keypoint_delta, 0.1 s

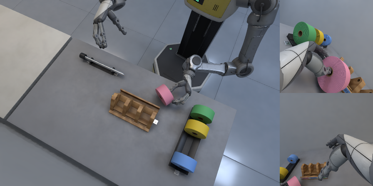R -100 610 502, 45 67 -59, -67 -19 -72, 104, tips 9 -10 133, 25 112 135, 7 113 135, -11 113 131. L 177 880 341, -86 23 -46, -47 0 88, 35, tips 15 -28 134, 25 -79 135, 6 -80 135, -12 -75 132. Base. Camera 1734, 1 92 38, 100 -1 0

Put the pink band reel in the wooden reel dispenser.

R500500500500499501500499501 L501512501505490486491490511t501471490i498516496m499509497r500502500 B500500500
